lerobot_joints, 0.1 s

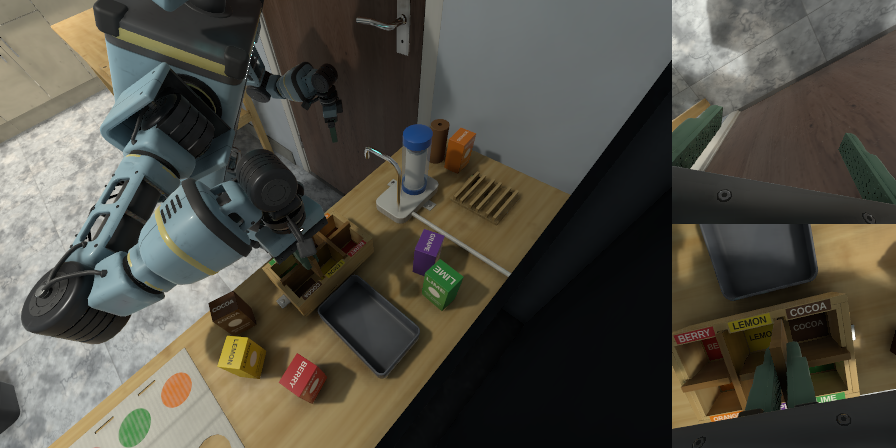R joints 142 109 -101 141 -95 99 80, 290 -457 883, 8 -9 -99, -75 -66 0, 7. L joints 23 28 -17 128 24 -108 32, 319 252 631, 0 0 -100, 0 100 0, 110. Torso joints 336. Base. Camera 412 -752 1399, -11 58 -81, 99 -3 -15
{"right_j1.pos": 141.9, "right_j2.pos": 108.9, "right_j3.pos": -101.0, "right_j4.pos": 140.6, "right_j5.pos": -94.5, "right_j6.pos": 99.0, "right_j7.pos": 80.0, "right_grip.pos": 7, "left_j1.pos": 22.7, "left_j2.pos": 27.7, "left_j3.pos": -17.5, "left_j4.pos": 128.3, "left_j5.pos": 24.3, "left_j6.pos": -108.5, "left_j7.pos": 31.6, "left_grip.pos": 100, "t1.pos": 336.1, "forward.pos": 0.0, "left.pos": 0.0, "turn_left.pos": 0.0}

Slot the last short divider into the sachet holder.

{"right_j1.pos": 141.5, "right_j2.pos": 109.1, "right_j3.pos": -101.5, "right_j4.pos": 141.1, "right_j5.pos": -94.9, "right_j6.pos": 98.3, "right_j7.pos": 80.4, "right_grip.pos": 0, "left_j1.pos": 22.7, "left_j2.pos": 27.7, "left_j3.pos": -17.4, "left_j4.pos": 128.3, "left_j5.pos": 24.3, "left_j6.pos": -108.5, "left_j7.pos": 31.6, "left_grip.pos": 100, "t1.pos": 336.1, "forward.pos": -0.1, "left.pos": -0.1, "turn_left.pos": 0.0}
